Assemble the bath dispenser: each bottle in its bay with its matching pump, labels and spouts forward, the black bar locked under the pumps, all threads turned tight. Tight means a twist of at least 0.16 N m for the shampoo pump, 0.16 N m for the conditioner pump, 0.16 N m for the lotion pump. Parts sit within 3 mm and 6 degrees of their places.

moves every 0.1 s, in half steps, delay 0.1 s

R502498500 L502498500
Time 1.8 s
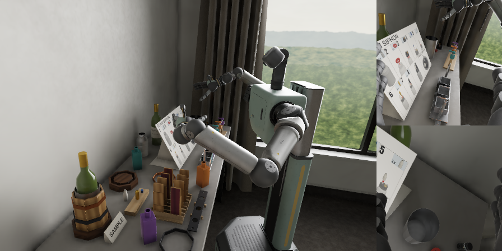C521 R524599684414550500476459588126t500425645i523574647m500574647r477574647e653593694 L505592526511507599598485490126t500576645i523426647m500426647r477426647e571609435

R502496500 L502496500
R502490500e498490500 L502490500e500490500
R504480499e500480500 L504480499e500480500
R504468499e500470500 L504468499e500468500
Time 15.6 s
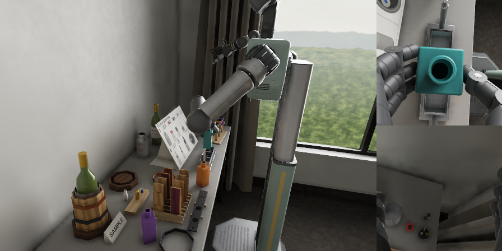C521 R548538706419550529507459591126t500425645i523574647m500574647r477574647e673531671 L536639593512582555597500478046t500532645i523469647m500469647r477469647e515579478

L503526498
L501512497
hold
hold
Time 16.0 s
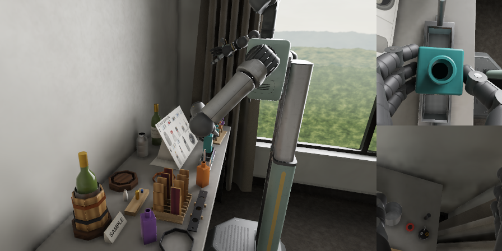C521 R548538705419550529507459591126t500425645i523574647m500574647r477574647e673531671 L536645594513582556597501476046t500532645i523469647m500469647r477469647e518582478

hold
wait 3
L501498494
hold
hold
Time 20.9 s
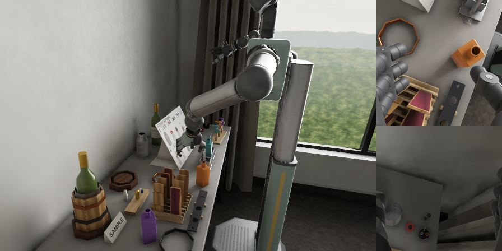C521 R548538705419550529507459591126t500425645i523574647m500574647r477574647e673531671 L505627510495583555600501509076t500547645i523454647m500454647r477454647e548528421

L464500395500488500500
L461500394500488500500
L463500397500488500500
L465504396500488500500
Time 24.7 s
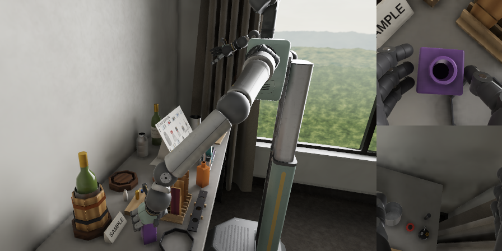C521 R548538705419550529507459591126t500425645i523574647m500574647r477574647e673531671 L467660434475581552591501542059t500538645i523462647m500462647r477462647e537549430

hold
L503498501t500501500
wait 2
Lt500497500i500503500m500503500r500503500
Lt500495500i500505500m500505500r500505500
Lr500505500
Lt500495500i500505500m500505500r500505500
Lt500495500i500505500m500505500r500505500
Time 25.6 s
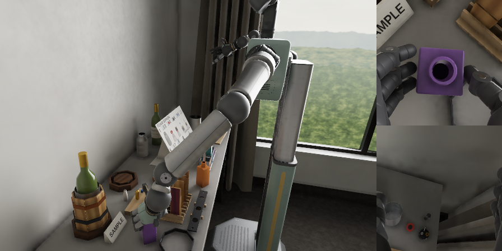C521 R548538705419550529507459591126t500425645i523574647m500574647r477574647e673531671 L467660434475582552591501542053t500536645i523466647m500466647r477466647e537549430

Lt500495500m500505500
Li500502500m500501500r500502500
Lt500488497i500505499m500505499r500505499
Lt500481495i500509498m500508498r500509498
hold
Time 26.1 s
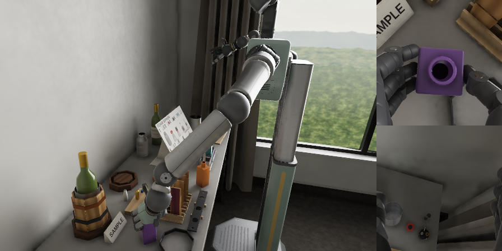C521 R548538705419550529507459591126t500425645i523574647m500574647r477574647e673531671 L467660434475582552591501542046t500533645i523469647m500469647r477469647e537549430

L501494502i500510498m500510498r500511498
L501488502t500484496m500509498r500510498
L501468504497500499500t500485496i500509498r500509498
L499446510493500497500t500486497m500508499
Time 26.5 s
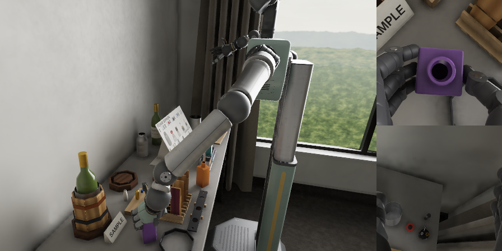C521 R548538705419550529507459591126t500425645i523574647m500574647r477574647e673531671 L467659434475582552591500542045t500532645i523469646m500469646r477469647e538549429

L494422521489502495500i500508499
L491406533482502491500t500487497r500508499
L487398542477502487500m500507499
L484394549474504486500t500487497
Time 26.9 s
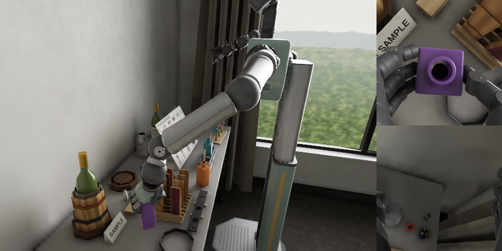C521 R548538705419550530507459591126t500425645i523574647m500574647r477574647e673531671 L465642439480588543591500542045t500532645i523470647m500469647r477469647e542536424

L484394552473504484500t500488497i500507498
L487396552473506484500r500507498
L494406559477510487500
L505424569482516488500i500507499m500506499
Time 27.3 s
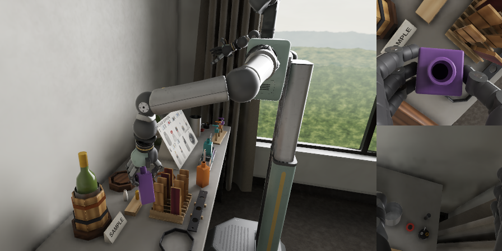C521 R548538705419550529507459591126t500425645i523574647m500574647r477574647e673531671 L462620449490596525592499538045t500532645i523470646m500470647r477470647e540530424

L519444583491522489500
L531462594498528494500
L539472602502532496500e482492509
L543476604504534495500e477484513
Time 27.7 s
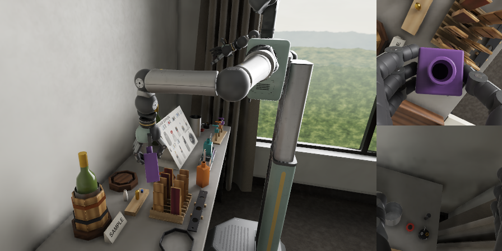C521 R548538705419550529507459591126t500425645i523574647m500574647r477574647e673531671 L467610467499598520597496522045t500532645i523470647m500469647r477470646e535531427

L544476605505534497500e469484515
L543478604505534497500e467490519
L543478604508532497500e464494522
L544480598509530496500
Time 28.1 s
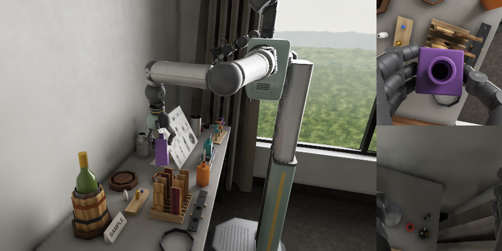C521 R548538705419550529507459591126t500425645i523574647m500574647r477574647e673531671 L476605490507597522600494497045t500532645i523470647m500469647r477470646e529527430

L546486599512526497500
L549494599514518500500
L553500597517512501500
L556506595521508498500
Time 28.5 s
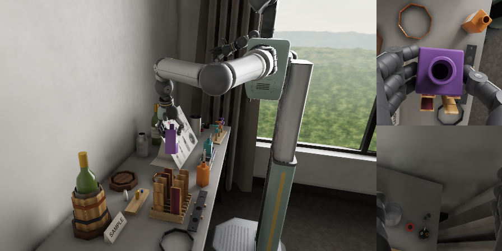C521 R548538705419550529507459591126t500425645i523574647m500574647r477574647e673531671 L486603512512595529598494479045t500532645i523470647m500469647r477470646e523529434

L556510595522506500500
L557512597522504500500e491514508
L555510593522504500500e487518513
L557510597523504502500e487526516
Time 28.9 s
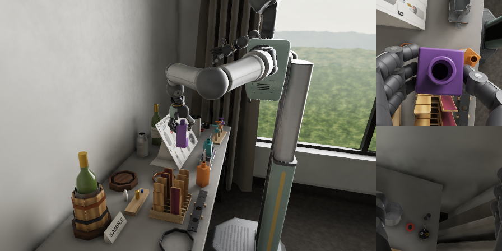C521 R548538705419550529507459591126t500425645i523574647m500574647r477574647e673532671 L498605533514590542597497474045t500532645i523470647m500469647r477470646e521532437

L556510595523504502500
L558512594523504502500
L556510595523504502500
L557510597523504502500
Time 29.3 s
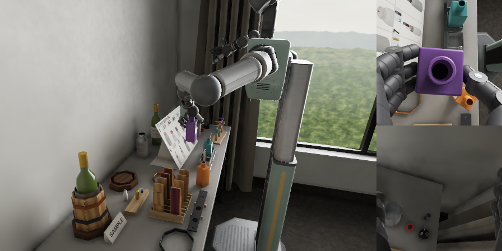C521 R548538705419550529507459591126t500425645i523574647m500574647r477574647e673531671 L510607555515582555596503471045t500532645i523470647m500469647r477470646e517539442

L557512597523504502500
L557512597523504502500e478552550
L557510597521504503500e480556554
L555510593521504503500e487560557
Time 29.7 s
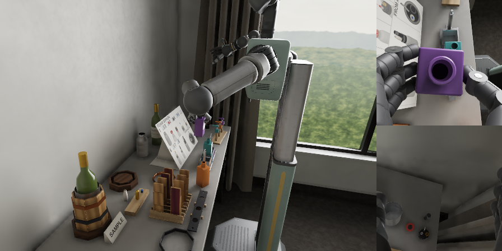C521 R548538705419550529507459591126t500425645i523574647m500574647r477574647e673531671 L523610577516572567595508469045t500532645i523470647m500469647r477470646e512550452

L555514591520504501500e494562559
L553520587518502502500e499564563
L548534579508498502500
L538556564494496499500
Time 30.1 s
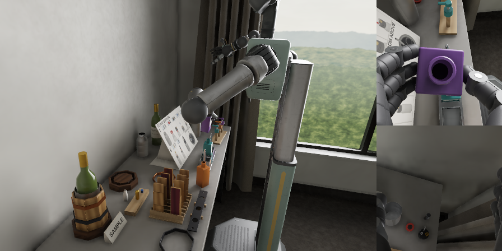C521 R548538705419550529507459591126t500425645i523574647m500574647r477574647e673531671 L534614597517563576594514468045t500532645i523470647m500469647r477470646e509564465

L526576550483494497500
L519594540473492496500
L514592532469490497500e496528592
L514584524472490497500e499520585
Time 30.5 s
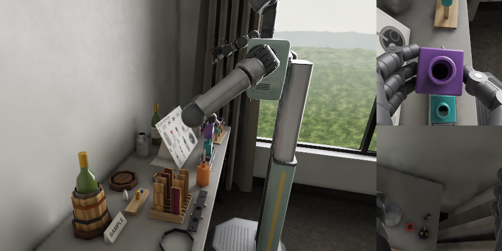C521 R548538706419550529507459591126t500425645i523574647m500574647r477574647e673531671 L539632608515573567596506471045t500532645i523470647m500469647r477470646e509575484

L509566518477492498500
L507540510486496500500
L504518502493498500500
L503506498m500507498r500507499
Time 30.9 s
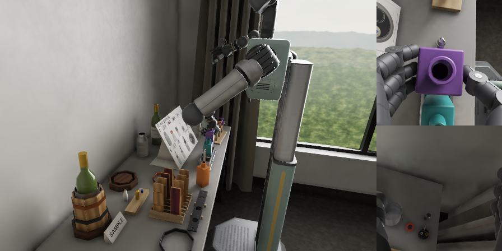C521 R548538706419550529507459591126t500425645i523574647m500574647r477574647e673531671 L541644612513582556597501475045t500532645i523470647m500469647r477470646e510578498

hold
hold
hold
hold
hold
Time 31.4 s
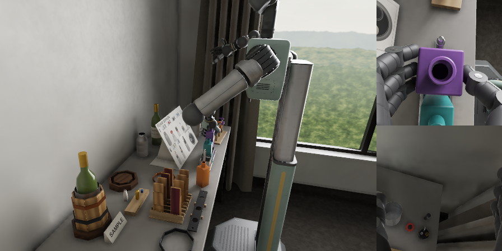C521 R548538705419550529507459591126t500425645i523574647m500574647r477574647e673531671 L541645612513582555597501476045t500532645i523470647m500470646r477470647e510579499

L502496496
hold
hold
hold
L503504498500498500500
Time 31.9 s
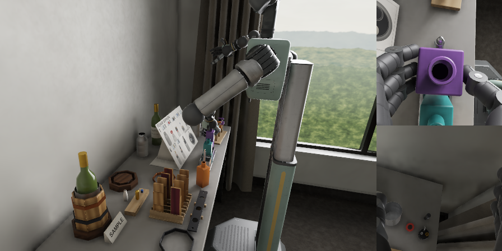C521 R548538705419550529507459591126t500425645i523574647m500574647r477574647e673531671 L541645612513582556597501476045t500532645i523470647m500470646r477470647e510579499

L504508499
L504514499500498500500
L502518499501498502500
L501524497
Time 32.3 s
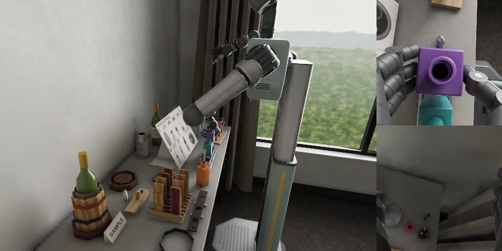C521 R548538705419550529507459591126t500425645i523574647m500574647r477574647e673531671 L541647612512582556597501477045t500532645i523470647m500470646r477470647e511580499

L501530497502498499500
L501536497
L499538496502500499500e508510497
L502528496e504506499
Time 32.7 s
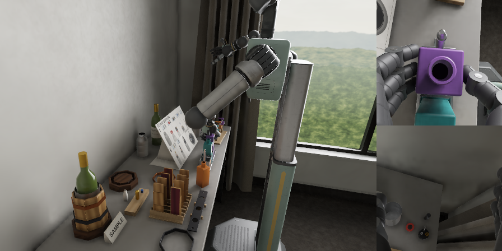C521 R548538705419550529507459591126t500425645i523574647m500574647r477574647e673531671 L541653612512582556598501478045t500532645i523470647m500470646r477470647e513582498

L501518497t500490498i500506499m500505499r500506499e504504499
L503508498t500497500i500502500m500502500r500502500e504502499
L501504497t500501500i500499500m500499500r500499500e502502499
L501506497e500502500
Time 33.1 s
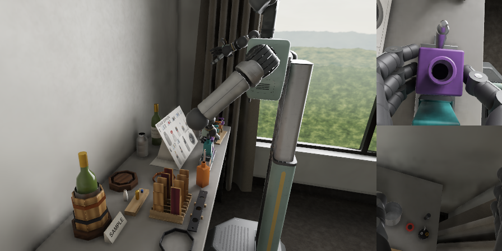C521 R548538705419550529507459591126t500425645i523574647m500574647r477574647e673531671 L541658612512581557598501478046t500533645i523469647m500469646r477469647e514583498

L501504497500500500500t500501500i500499500m500499500r500499500
L502500499t500501500i500499500m500499500r500499500
Lt500503500i500497500m500497500r500497500
Lt500507500i500493500m500493500r500493500
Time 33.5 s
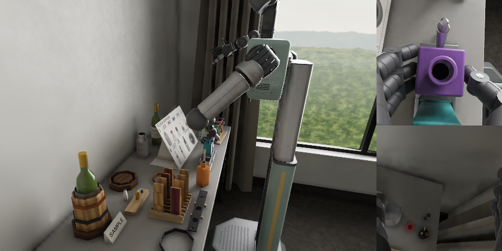C521 R548538706419550529507459591126t500425645i523574647m500574647r477574647e673531671 L541658612512581557597501478049t500535645i523468647m500468646r477468647e514584498

Lt500509500i500491500m500492500r500492500
Lt500506500i500493500r500493500
Lm500496500
hold
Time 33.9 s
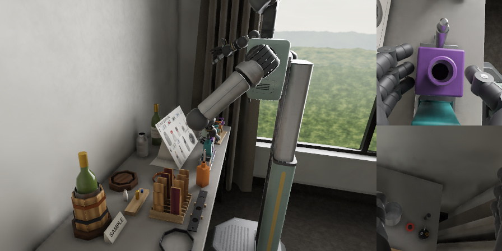C521 R548538705419550529507459591126t500425645i523574647m500574647r477574647e673531671 L541658612512581557598501478063t500541645i523460647m500461646r477461647e514584498

L501494494
L500488493
L498470489502506506500t500504500i500497500m500496500r500497500
L497446485501514516500t500506500i500495500m500495500r500495500
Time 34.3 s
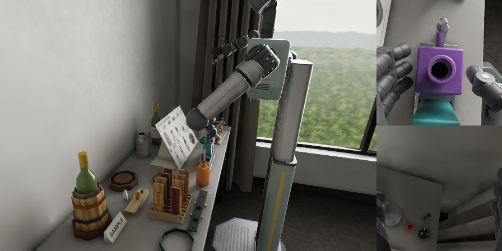C521 R548538705419550529507459591126t500425645i523574647m500574647r477574647e673531671 L541657611512581557598501478065t500542645i523459647m500459646r477459647e514583497

L500426486502532535500t500505500m500495500e463458505
L502416489502552557500e451442528
L499414491498568569500e447430550
L494418492493576577500e448420566
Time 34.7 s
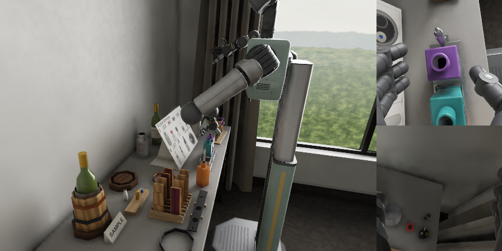C521 R548538705419550529507459591126t500425645i523574647m500574647r477574647e673531671 L540643609504583556586525456074t500547645i523455647m500455646r477455647e507575498

L480434480488584575500e451410559
L464458464481588565500e457408536
L448476451477590556500e463410505
L438490443474592548500
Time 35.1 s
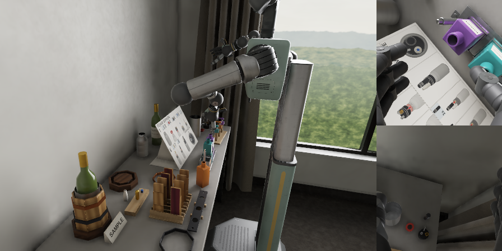C521 R548538706419550529507459591126t500425645i523574647m500574647r477574647e673531671 L536629605491586550522551417075t500547645i523455647m500454646r477455647e496556508

L430496438474596544500
L430498438473598539500
L429498437474600537500e487430466
L430498438474600534500e489432469
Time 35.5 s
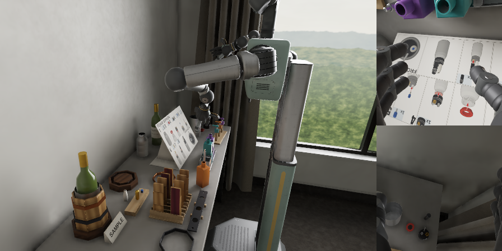C521 R548538705419550529507459591126t500425645i523574647m500574647r477574647e673531671 L522628592492591540447530420075t500547645i523455647m500454646r477455647e491540502

L431498440477602530500e494438473
L431500440477604527500e496440479
L429498437479606526500
L431498436479606523500
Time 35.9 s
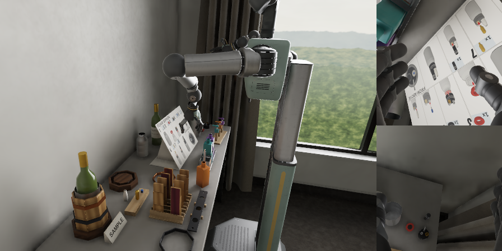C521 R548538705419550529507459591126t500425645i523574647m500574647r477574647e673532671 L506628579495596527403501477075t500547645i523455647m500454646r477454647e490527495

L432498437479606519500
L433500439478604514500e502452506
L431498440481606511500e502452511
L432498442482606509500e503458508
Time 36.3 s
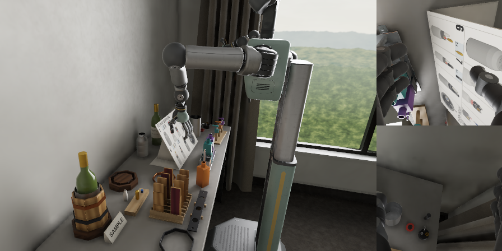C521 R548538705419550529507459591126t500425645i523574647m500574647r477574647e673532671 L491628566497599515416490553075t500547645i523455647m500454646r477454647e490516493

L439498444484598506500e502482506
L445500450487586502500e500506493
L460500462490562499500e499516491
L480500477494536502500
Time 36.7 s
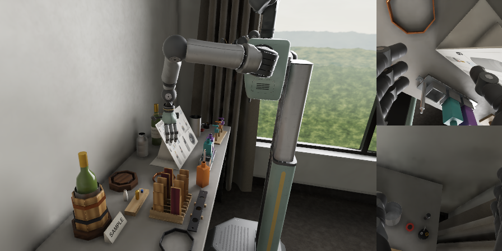C521 R548538706419550529507459591126t500425645i523574647m500574647r477574647e673531671 L477628554499600504473496596075t500547645i523455647m500454646r477454647e491512493

L493498490498518501500
hold
L502498499
hold
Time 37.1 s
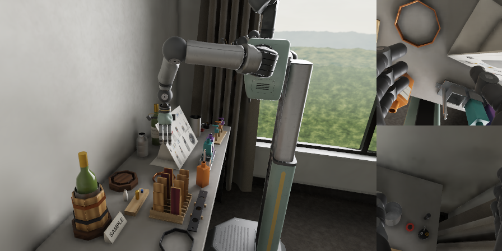C521 R548538705419550529507459591126t500425645i523574647m500574647r477574647e673531671 L474628551500600501490499600075t500547645i523455647m500454646r477454647e491513492

hold
B496501500
B485502500
B470502500
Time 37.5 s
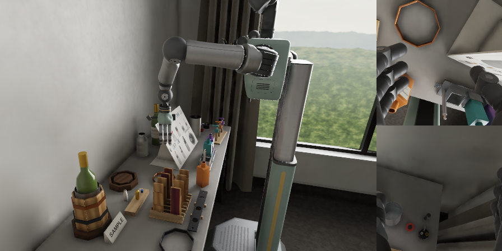C521 R548538705419550529507459591126t500425645i523574647m500574647r477574647e674531671 L474628551500600501490499599075t500547645i523455647m500454646r477454647e491513492

B456503500
B447505500
B442506500
B443505500
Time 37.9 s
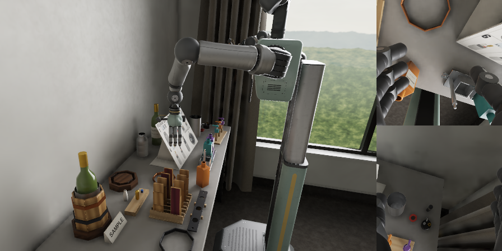C521 R565538700419550529507459591126t500425645i523574647m500574647r477574647e691532664 L491628546500600501490499599075t500547645i523455647m500454646r477454647e507512486

B447504500
B457504501
B469503501
B484501500
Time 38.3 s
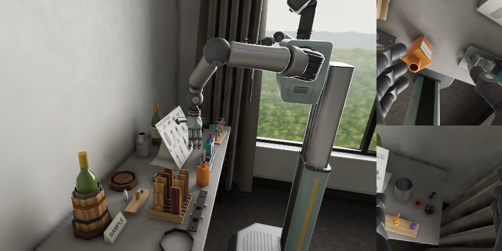C521 R587538692419550529507459591126t500425645i523574647m500574647r477574647e711531658 L513628537499600501490499599075t500547645i523455647m500454646r477454647e529513479

hold
hold
hold
hold
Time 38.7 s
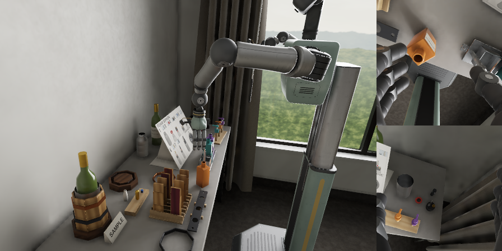C521 R590538691419550529507459591126t500425645i523574647m500574647r477574647e715531657 L516628537499600501490499599075t500547645i523455647m500454646r477454647e532513478

hold
hold
hold
hold
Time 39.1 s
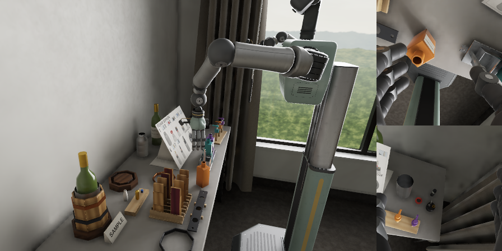C521 R590538691419550529507459591126t500425645i523574647m500574647r477574647e715532656 L516628536500600501490499599075t500547645i523455647m500454646r477454647e532513477

hold
hold
L503504498
L505512497
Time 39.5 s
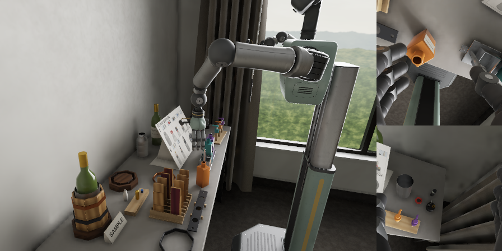C521 R590538691419550529507459591126t500425645i523574647m500574647r477574647e715531657 L516628537500600501490499599075t500547645i523455647m500454646r477454647e532513478

L505522497
L506530498
L504528499
L502518499
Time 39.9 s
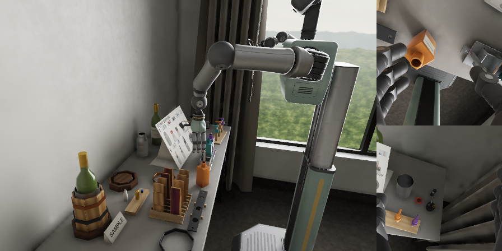C521 R590538691419550529507459591126t500425645i523574647m500574647r477574647e715531656 L517633537500600501490499599075t500547645i523455647m500454646r477454647e532516479

L502508496
hold
L502498496
hold
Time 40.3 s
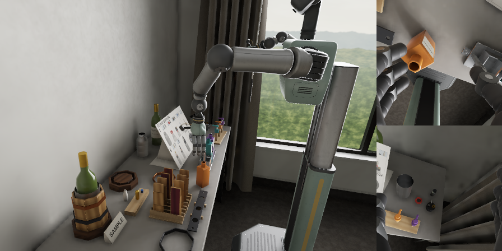C521 R590538691419550529507459591126t500425645i523574647m500574647r477574647e715531656 L517636537500600501490499599075t500547645i523455647m500454646r477454647e532518479

L502498499498500501500
L503492498498498504500
L506484498496494505500
L515468497492486510500e500498500
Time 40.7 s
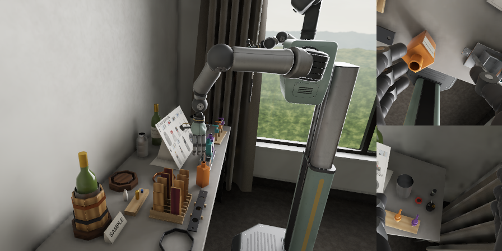C521 R590538691419550529507459591126t500425645i523574647m500574647r477574647e715531656 L517635537498600500489500599075t500547645i523455647m500454646r477454647e532517480

L527454497488478518500e500492507
L542450494484472523500
L552454495482468527500e500470565
L555478497482466531500e501478588
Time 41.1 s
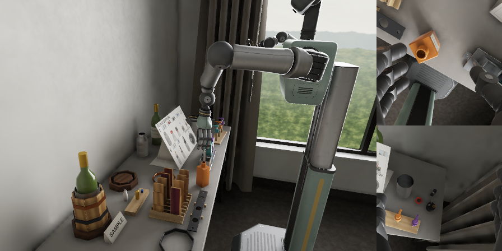C521 R590538691419550529507459591126t500425645i523574647m500574647r477574647e715532657 L522627536488599491474506596075t500547645i523455647m500454646r477454647e532514482

L554508495484466534500e507498615
L543538496485466536500e515516634
L527556497487468535500e527530643
L513564498490472533500e534544627
